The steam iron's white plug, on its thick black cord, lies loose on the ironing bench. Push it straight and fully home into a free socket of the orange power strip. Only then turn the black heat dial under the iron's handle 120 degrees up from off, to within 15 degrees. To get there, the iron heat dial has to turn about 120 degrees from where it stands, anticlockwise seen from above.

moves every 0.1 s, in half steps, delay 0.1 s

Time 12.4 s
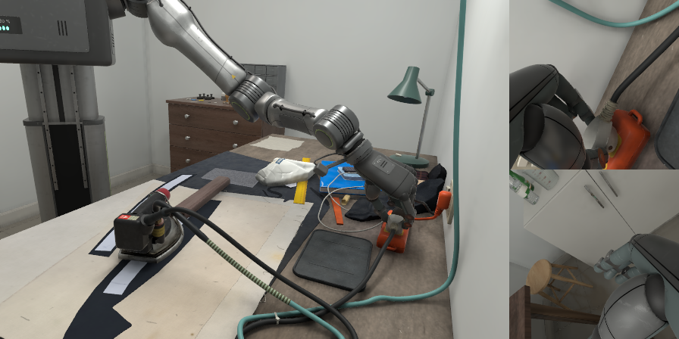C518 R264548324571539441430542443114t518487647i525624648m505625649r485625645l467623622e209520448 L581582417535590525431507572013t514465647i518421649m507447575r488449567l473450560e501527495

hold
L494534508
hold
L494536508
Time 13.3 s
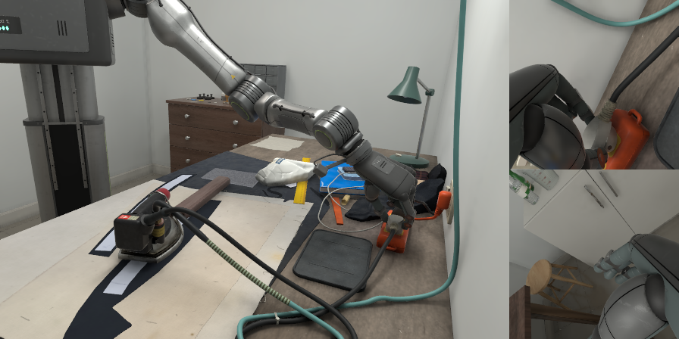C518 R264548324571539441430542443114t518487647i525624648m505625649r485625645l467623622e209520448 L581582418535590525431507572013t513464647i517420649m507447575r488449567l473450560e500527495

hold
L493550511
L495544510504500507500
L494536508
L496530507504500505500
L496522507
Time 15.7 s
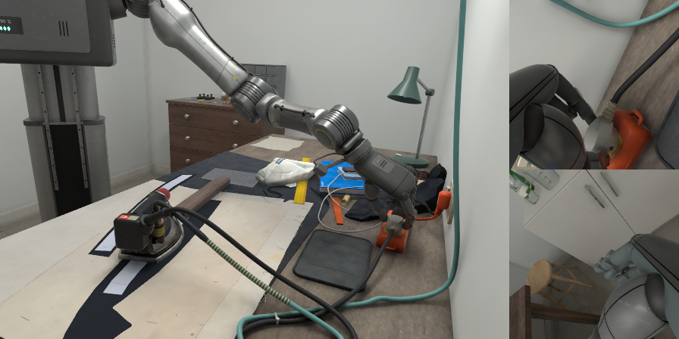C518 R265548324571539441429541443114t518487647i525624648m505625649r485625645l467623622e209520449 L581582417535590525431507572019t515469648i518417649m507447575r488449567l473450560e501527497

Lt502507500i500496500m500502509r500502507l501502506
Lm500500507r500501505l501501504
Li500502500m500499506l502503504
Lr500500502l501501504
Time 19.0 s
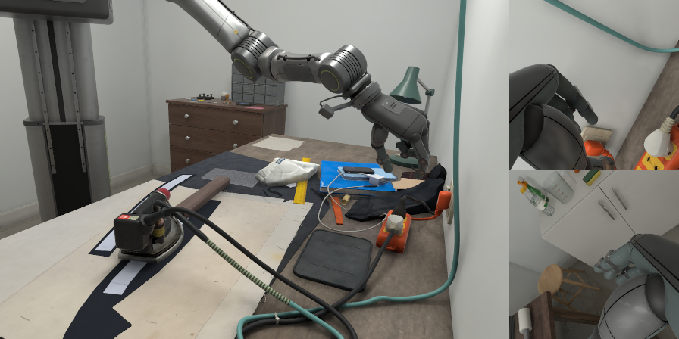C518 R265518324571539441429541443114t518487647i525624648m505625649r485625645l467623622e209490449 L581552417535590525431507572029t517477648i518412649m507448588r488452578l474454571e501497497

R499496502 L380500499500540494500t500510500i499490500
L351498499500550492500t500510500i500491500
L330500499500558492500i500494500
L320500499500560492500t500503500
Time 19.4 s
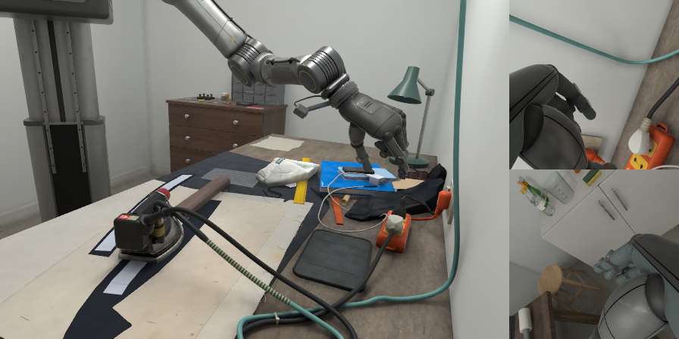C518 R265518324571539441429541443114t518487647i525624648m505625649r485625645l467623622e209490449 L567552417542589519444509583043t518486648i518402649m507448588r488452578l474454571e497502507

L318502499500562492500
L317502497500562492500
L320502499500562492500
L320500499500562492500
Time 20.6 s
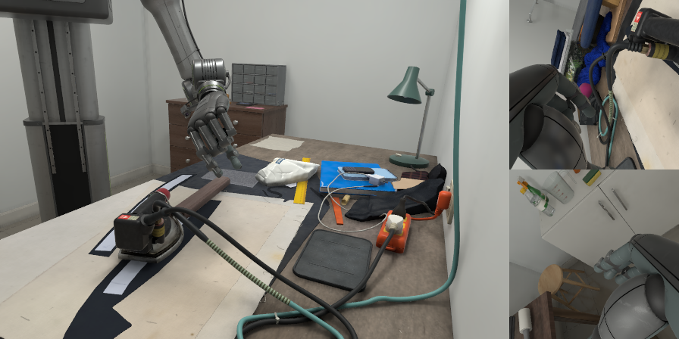C518 R264518324571539441429541443114t518487647i525624648m505625649r485625645l467623622e209490448 L484553414551580469540510591047t518489648i518399649m507448588r488452578l474454571e455526535

L325500497500564494500
L330500498500562494500
L346500497500556494500
L374500499499546496500
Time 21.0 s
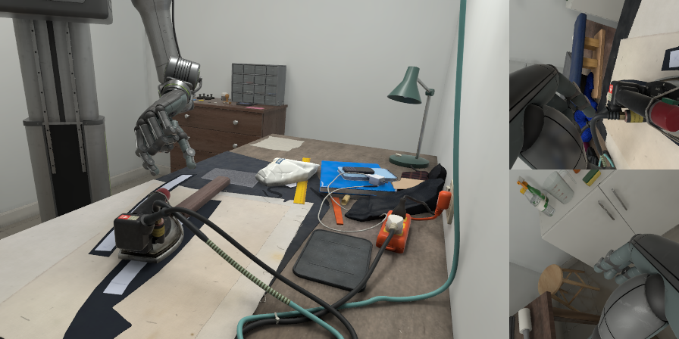C518 R264518324571539441429541443114t518487647i525624648m505625649r485625645l467623622e209490448 L454553413541578452571506570047t518489648i518399649m507448588r488452578l474454571e429533532

L416500498499532498500
hold
hold
hold
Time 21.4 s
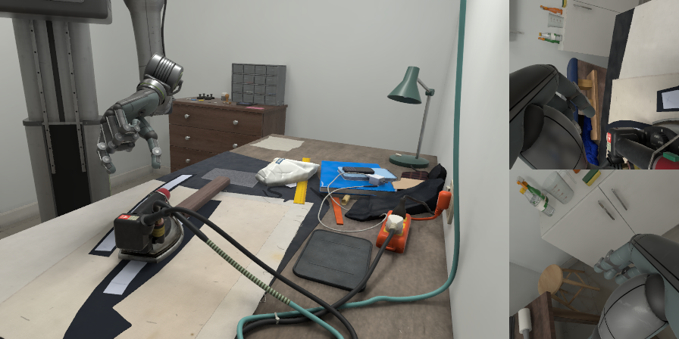C518 R264518324571539441429542443114t518487647i525624648m505625649r485625645l467623622e209490448 L440553412534577445582505558047t518489648i518399649m507448588r488452578l474454571e421533530

hold
hold
L502504499502514493500
L506510498506526486500
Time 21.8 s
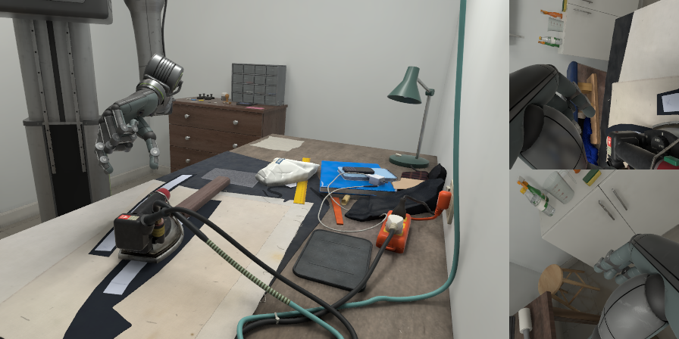C518 R264518324571539441429541443114t518487647i525624648m505625649r485625645l467623622e209490448 L440553412533577445582505557047t518489648i518399649m507448588r488452578l474454571e421533530

L510514497508538479500
L513516496509542476500
L513516496509544476500
L513516494509544476500
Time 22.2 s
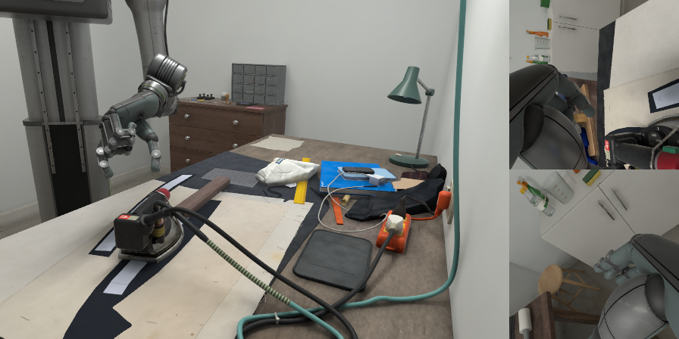C518 R264518324571539441429541443114t518487647i525624648m505625649r485625645l467623622e209490448 L441555411531575442591494540047t518489648i518399649m507448588r488452578l474454571e428534525

L511516495509544476500
L511516495509544476500
L513516494509544476500
L513516496509544476500
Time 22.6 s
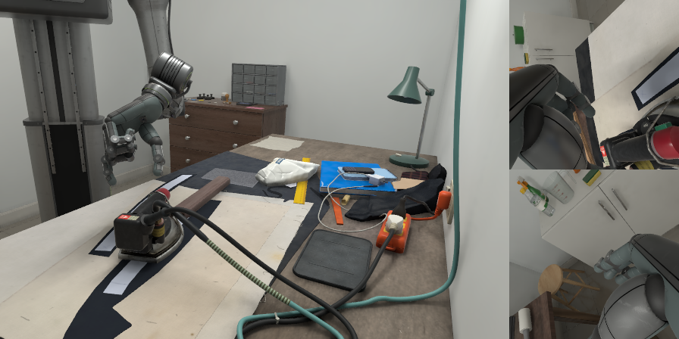C518 R264518324571539441429542443114t518487647i525624648m505625649r485625645l467623622e209490448 L442558410527575439596479517047t518489648i518399649m507448588r488452578l474454571e434534519

L513516496509544476500
L513516494509544476500
L513514494509544474500
L513516494509544474500
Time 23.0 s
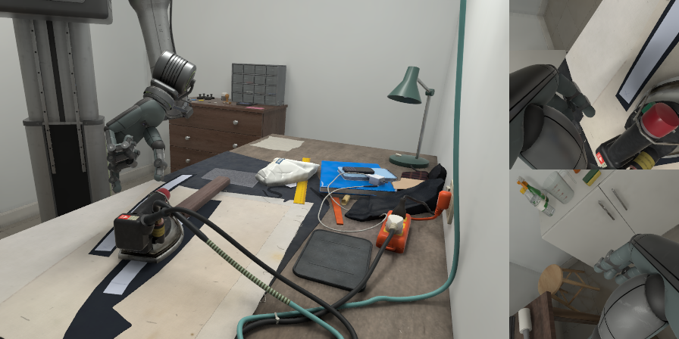C518 R264518324571539441429541443114t518487647i525624648m505625649r485625645l467623622e209490448 L443560409522574437595468495047t518489648i518399649m507448588r488452578l474454571e437533514

L511514495509544474500
L511518495509542476500
L511524495508538479500
L511534496507530483500
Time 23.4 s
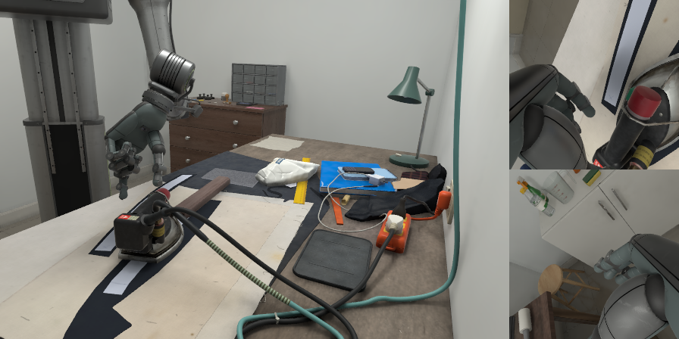C518 R264518324571539441429541443114t518487647i525624648m505625649r485625645l467623622e209490448 L445563407517574435585456472047t518489648i518399649m507448588r488452578l474454571e438533507

L510544497505520488500
L506548500
L504544501
L503538503
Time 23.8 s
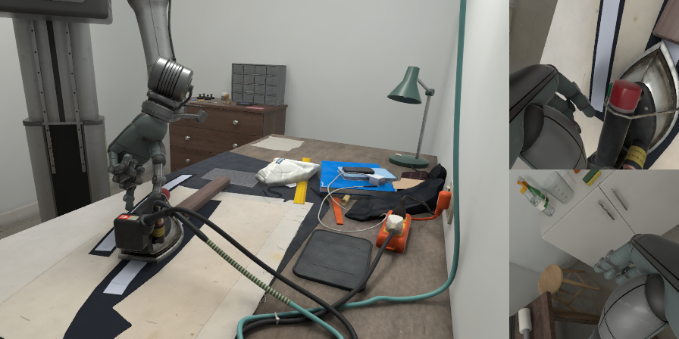C518 R264518324571539441429541443114t518487647i525624648m505625649r485625645l467623622e209490449 L446569406514575436577451459047t518489648i518399649m507448588r488452578l474454571e437533504

L503532503
L503528503
L501520504
hold
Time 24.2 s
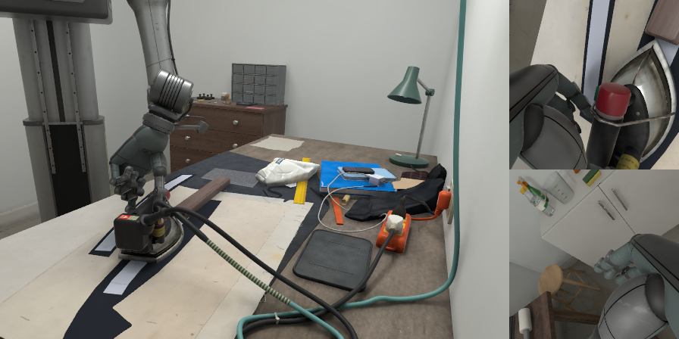C518 R264518324571539441429541443114t518487647i525624648m505625649r485625645l467623622e209490449 L447575406514575436576450459047t518489648i518399649m507448588r488452578l474454571e436533505

hold
hold
hold
Lt500496500i500503500
Lt500493500i500506500
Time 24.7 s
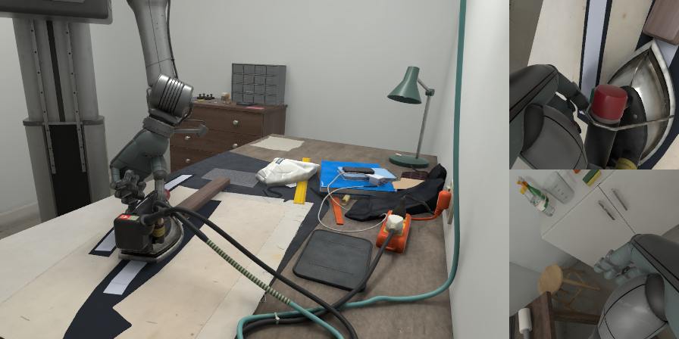C518 R264518324571539441429541443114t518487647i525624648m505625649r485625645l467623622e209490449 L446576406514575436576450459047t518489648i518400649m507448588r488452578l474454571e435533505

Lt500489500i500509500
Lt500490500i500510500
Lt500497500i500502500
Lt500494499i500506499m500500497r500500497l500499497
Lt500489499i501510499m500500496l501500497
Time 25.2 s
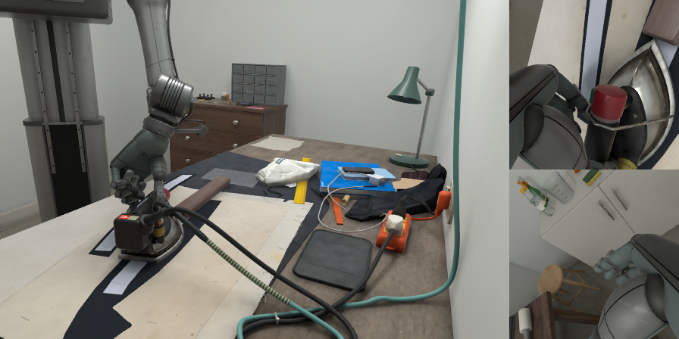C518 R264518324571539441429541443114t518487647i525624648m505625649r485625645l467623622e209490448 L447576406514575436577450459039t518483648i518405650m507448588r488452578l474454571e435533505

Lr500500496l501499497
Lt500486498i501512498m500500496r500500497l501499497
Lt500486498i501513498m500500496r500500497l501499497
Lm500500496r500500497l500499497
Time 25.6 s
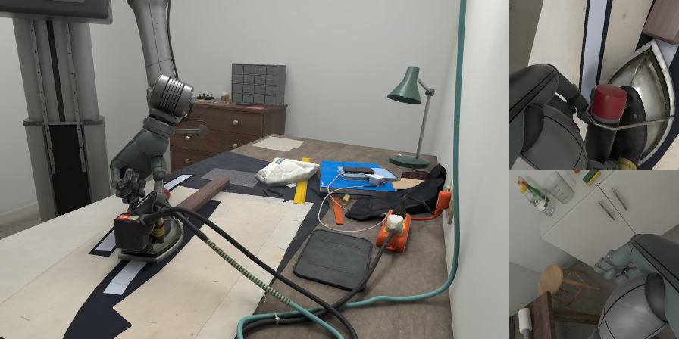C518 R264518324571539441429541443114t518487647i525624648m505625649r485625645l467623622e209490449 L446576406514575436577451459037t518482648i517407649m508448582r488452573l475452566e435533505

Lm500500496r500499497l500500497
hold
Li502512499m500500496r500499497l500499497
hold
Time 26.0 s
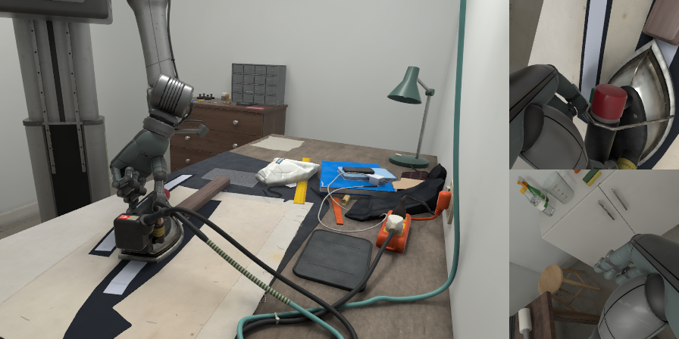C518 R264518324571539441429541443114t518487647i525624648m505625649r485625645l467623622e209490449 L446576406514575436577451459036t519482648i517407649m508448578r488451570l474452563e435533505

L500500500500494500500t499486498m500499497r500499497l500499498
L499502498500486500500
L497502497499480498500
L496502495499478496500t499487498m500499499r499498499l500499499
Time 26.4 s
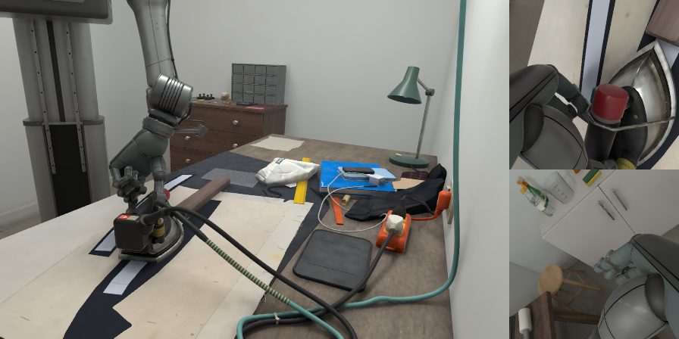C518 R264518324571539441429541443114t518487647i525624648m505625649r485625645l467623622e209490449 L446576406517576437579451463036t518481648i518407649m508447575r488450567l474451561e434534505

L498502492499478496500
L498500492499478496500
L500500494499478496500
L500500494498478494500
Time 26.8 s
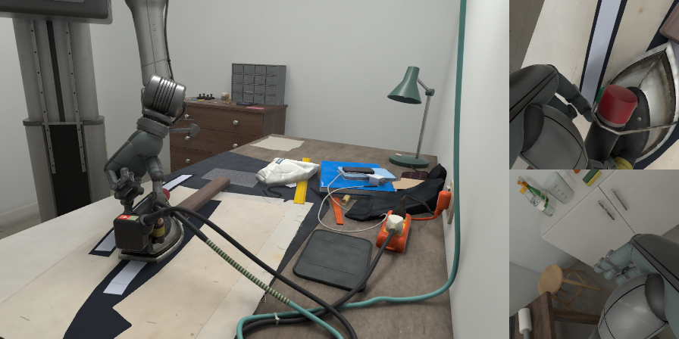C518 R264518324571539441429541443114t518487647i525624648m505625649r485625645l467623622e209490448 L446576405526575439582450473035t519480648i518408649m507446574r488449567l474450560e430534505

hold
hold
Lt497490499
hold
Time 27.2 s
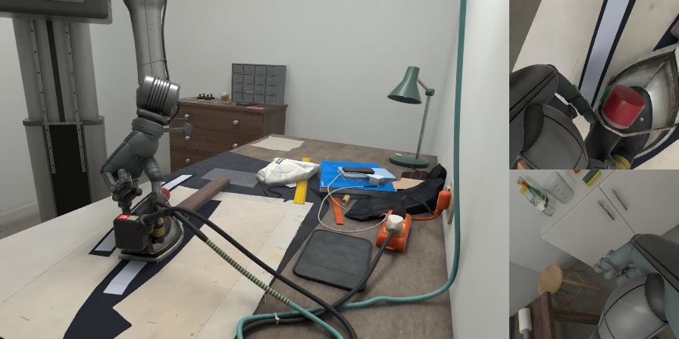C518 R264518324571539441429542443114t518487647i525624648m505625649r485625645l467623622e209490448 L446577404531574441583448479033t519479648i518409649m507446574r488448567l474450560e427534505

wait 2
Lt498495499i501505499
Lt501500500i500501500
Lt500501500i500499500
hold
Lt499501500i500499500
Li500499500
Lt500505500i501495500m500500501r500500501l500500501
Lt499509500i501490500m500501506r500500504l500501502
